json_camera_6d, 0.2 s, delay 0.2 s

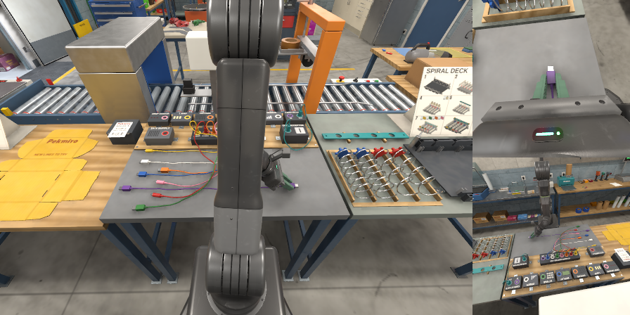R 188 95 721, 70 50 51, 1 71 -71, 17. Base. Head 0 45. Camera 1452, 0 -71 -71
{"arm": {"position": [0.188, 0.095, 0.721], "rotation": [0.712, -0.501, -0.492, 0.010, 0.708, -0.706], "gripper": 0.017}, "base": [0.000, 0.000, 0.000], "head": [0.001, 0.784]}

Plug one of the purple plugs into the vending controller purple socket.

{"arm": {"position": [0.181, 0.051, 0.698], "rotation": [0.799, -0.434, -0.417, 0.010, 0.703, -0.711], "gripper": 0.000}, "base": [0.000, 0.000, 0.000], "head": [0.001, 0.784]}
